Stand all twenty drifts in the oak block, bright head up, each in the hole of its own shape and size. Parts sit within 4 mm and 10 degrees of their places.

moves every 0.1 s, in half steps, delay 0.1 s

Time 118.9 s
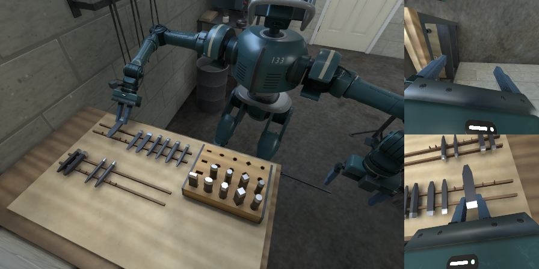C547 R421649406475571435405493530023e453602515 L612639321500600500584500446110e673601363

R561456454519452545500
R573456443520442554500
R581458438522436557500e478522435
R588460433524432561500e477520419
R593462430524432564500e479520408
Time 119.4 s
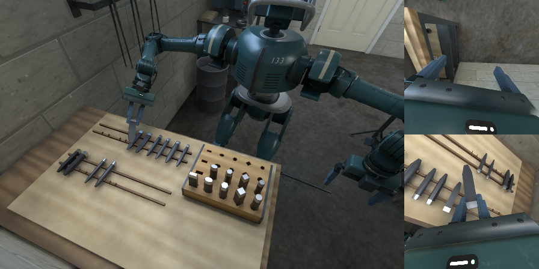C547 R440637392474572435418448475023e448607504 L612639321500600500584500446110e673601363

R596466428524430564500e485516392
R599466425527428564500e490504379
R601468424527428564500e498492373
R599470425525430565500e508482376
R598472426525430565500e517470379
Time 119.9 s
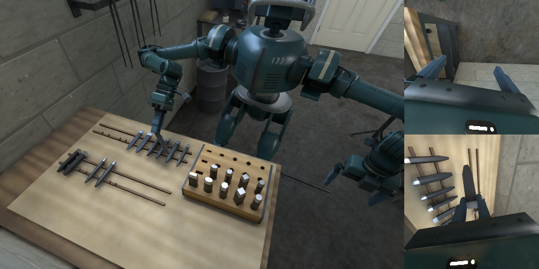C547 R467628371474572435494432427023e445609474 L612639321500600500584500446110e673601363

R594476429526430562500
R589480432524430561500
R584482438523434559500
R575486447521440556500
R567492452519446550500
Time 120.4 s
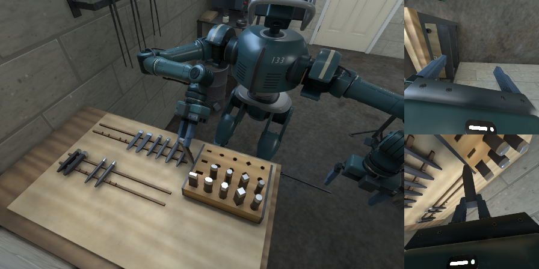C547 R491622353474571435573470438023e452599443 L612639321500600499584500446110e673600363

R552498460517456539500
R540502470513466530500
R522512485507480517500
R507518496
R500512500
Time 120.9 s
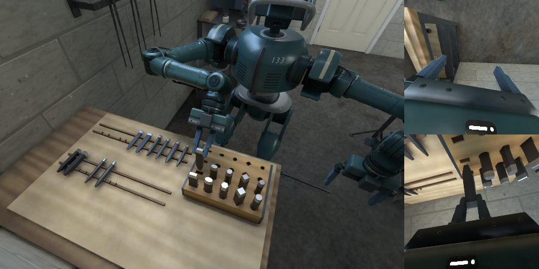C547 R502624345474571435593500463023e461593431 L612639321500600500584500446110e673600363

hold
hold
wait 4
R497508499
R496516498
R496524498499500503500
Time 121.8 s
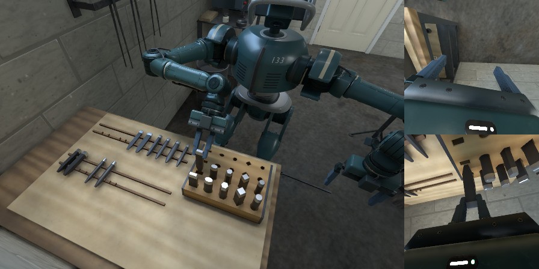C547 R502625345474571435593500463023e460594431 L612639321499600500584500446110e673600363

R499530498
R501536502500500500500
R501536502
R500530500
R500526500
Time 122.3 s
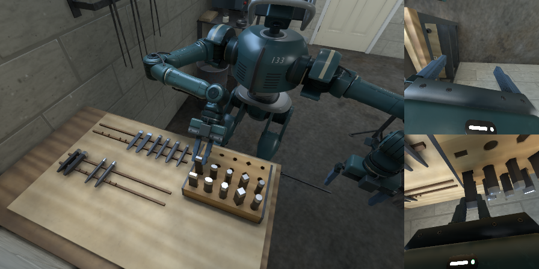C547 R502634345474571435593500463023e460598431 L612639321500600500584500446110e673600363

R500518500
R500510500
hold
hold
hold
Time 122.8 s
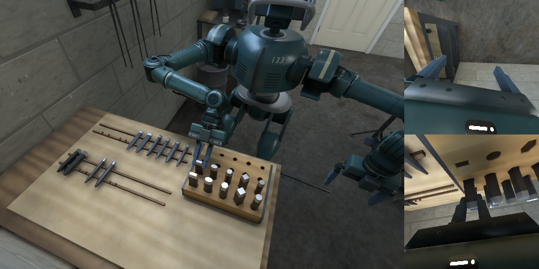C547 R502638345474571435593500463023e460600431 L612639321499600500584500446110e673600363

R500502500500500500510
R500502500500500500505
hold
hold
R500494500
R500482500
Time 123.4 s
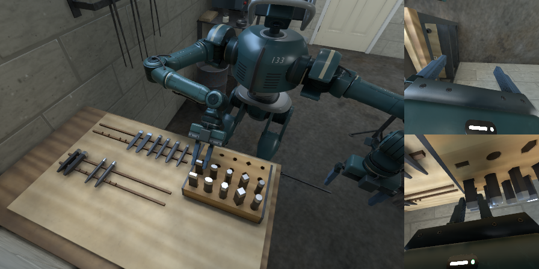C547 R502638345474571435593500463028e460601431 L612639321499600500584500446110e673600363

R500466500
R500452500
R491450501498508494500
R476458504492522481500
R461472507486534469500
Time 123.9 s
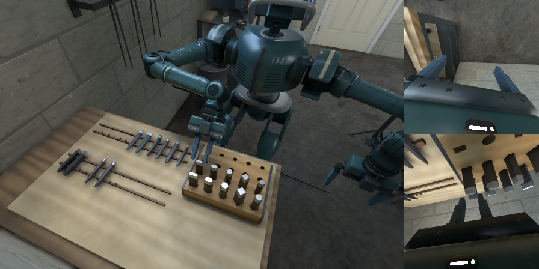C547 R501629345473571435592498460028e460596431 L612639321499600500584500446110e673600363

R449484510484544458500
R436492512481554450500
R427500513477560445500
R420506513475564442500
R415512514474568438500
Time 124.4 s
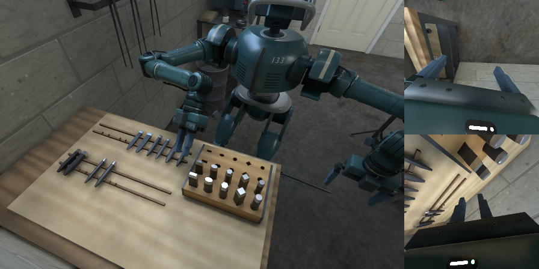C547 R486625348474572435557457430028e454601441 L612639321499600500584500446110e673600363

R412516516473570436500
R408520517473572436500
R408524517473570436500
R406526518473570436500
R406528518473572436500
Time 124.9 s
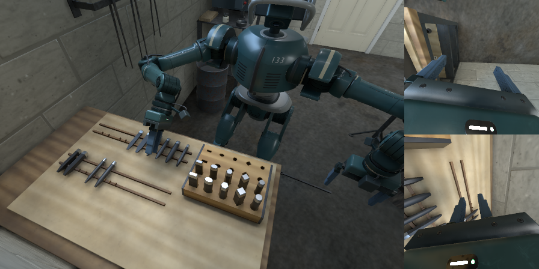C547 R461629352475572435471431434028e449612454 L612639321499600500584500446110e673600363

R409528516472570437500
R414530515473568439500
R418530515474566440500
R426530512475564442500
R433530512478558447500
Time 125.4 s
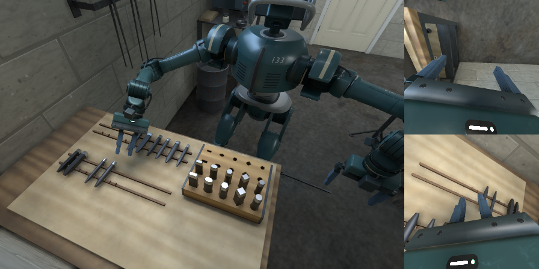C547 R436637356475571435408461492028e449621464 L612639321499600500584500446110e673600363

R445530511482548456500
R455530509485540464500
R472526505490526478500
R487524502496512491500
R497516499
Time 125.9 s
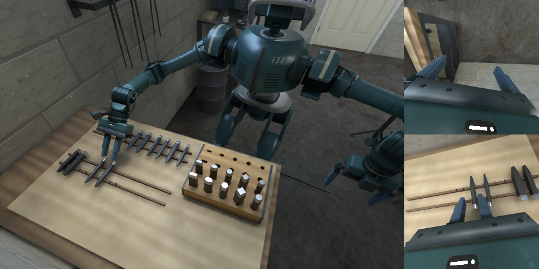C547 R422645359475571434407500536028e450626466 L612639321499600500584500446110e673600363

R502508499
hold
hold
hold
hold
R497508495
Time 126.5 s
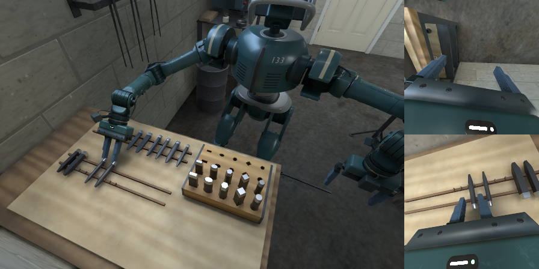C547 R422648358475571435407501537028e450627466 L612639321499600500584500446110e673600363

R496520491
R496532491
R498536494
R499536498
R500532500
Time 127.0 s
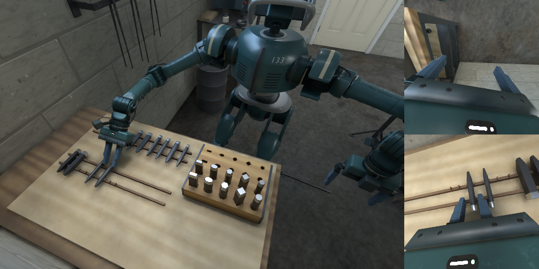C547 R421655357475571435407501537028e451629465 L612639321499600500584500446110e673600363

R500522500
R500514500
hold
hold
hold
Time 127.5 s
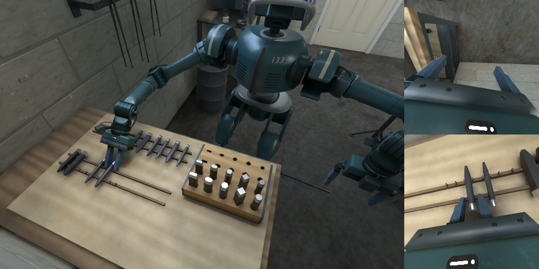C547 R421659357474571435407501537028e452631465 L612639321499600500584500446110e673600363

R500500500498500501472
hold
hold
hold
hold
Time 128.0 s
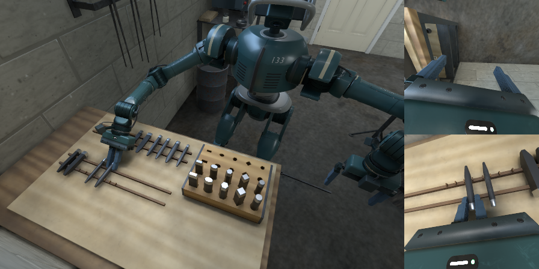C547 R421659357474571434407500537015e452631466 L612639321500600500584500446110e673600363

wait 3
R500490500
R500478500
R502462499
R506452501500498500500
R524442500502488511500
R549438501504476524500
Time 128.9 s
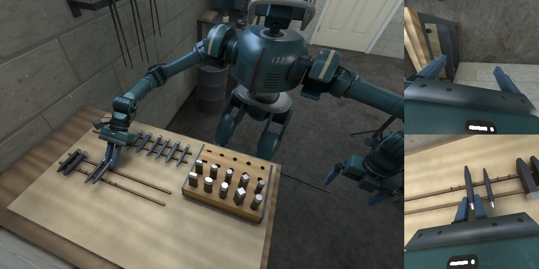C547 R422652357475571434407500536015e451629465 L612639321500600500584500446110e673600363

R572438499508464536500
R591434499509456545500
R605434498510448551500
R614436497512442557500
R620440496513438561500
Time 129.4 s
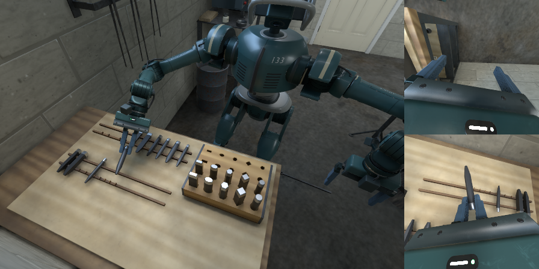C547 R443634357474566430406465501015e449623466 L612639321500600500584500446110e673600363

R629444494514434563500
R631448493515432565500
R631452490514432568500
R635458488513430569500
R636464487514430568500
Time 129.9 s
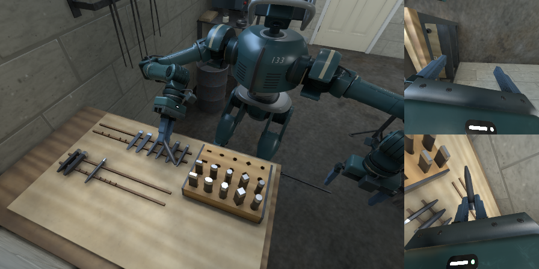C547 R477620356481562424460424449015e449613456 L612639321500600500584500446110e673600363

R639474483516430569500
R638482479514430570500
R633492472514430568500
R628502468513432566500
R626512465514434563500
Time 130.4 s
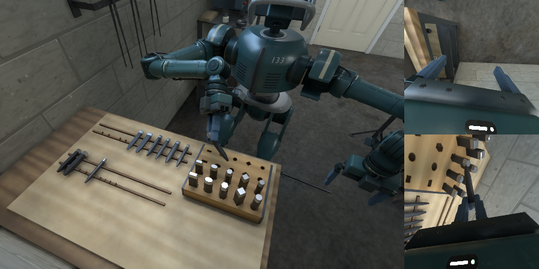C547 R515613350492563423550436442015e459599433 L612639321500600499584500446110e673600363

R618518463513436561500
R605524465512442557500
R593528466510448551500
R574528469508458540500
R556528476506468530500
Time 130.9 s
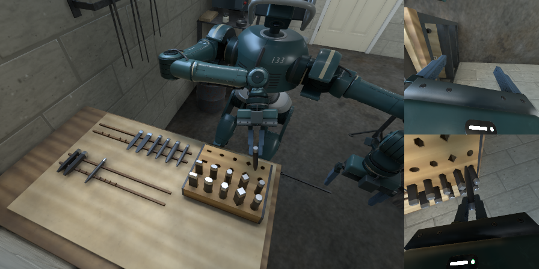C547 R546619341497569428597485482015e480587414 L612639321500600499584500446110e673600363

R530526487504482517500
R509522496
R500512500
hold
hold
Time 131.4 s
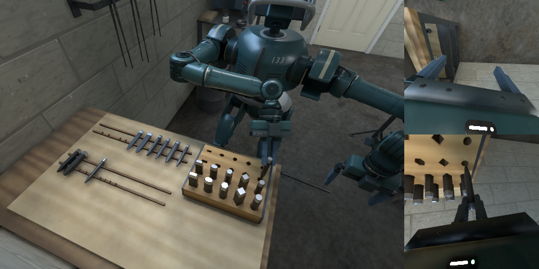C547 R554626338498571430600500497015e487587410 L612639321500600500584500446110e673600363

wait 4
R497506499
R496516501498500501500
R497524499
R500530500
R500534500
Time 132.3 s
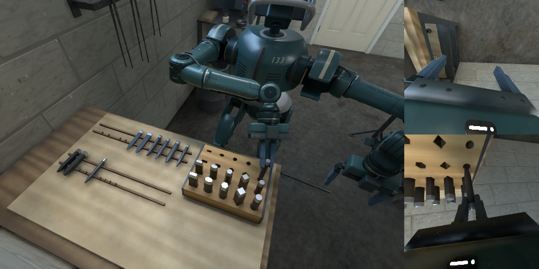C547 R553629338498571430600500497015e487588410 L612639321500600500584500446110e673600363

R500534500
R500530500
R498526501
R497518499e496520501
R497510499e502512499
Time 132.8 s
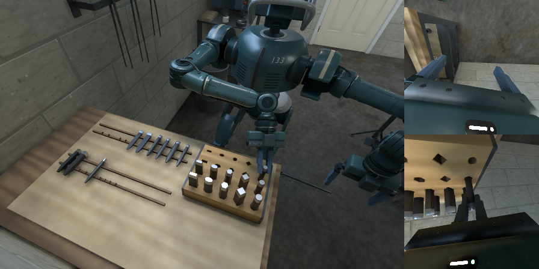C547 R553637338498571430600500497015e486593410 L612639321499600500584500446110e673600363

R497506499
hold
hold
hold
R497500499500500500510
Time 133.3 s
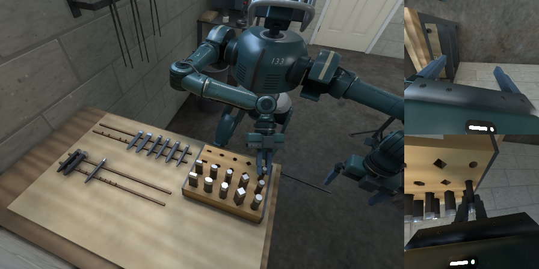C547 R553639338499571429600500497015e486595410 L612638321499600500584500446110e673601362

hold
R500500500
hold
hold
R500488500
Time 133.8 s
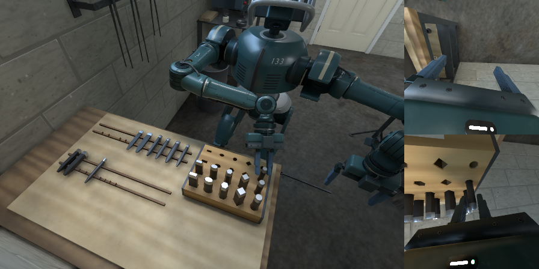C547 R553639338499571429600499497025e486595410 L612639321499600500584500446110e673601362

R500474500
R500458500
R496448501499502498500
R477452506499510491500
R453462510498518482500
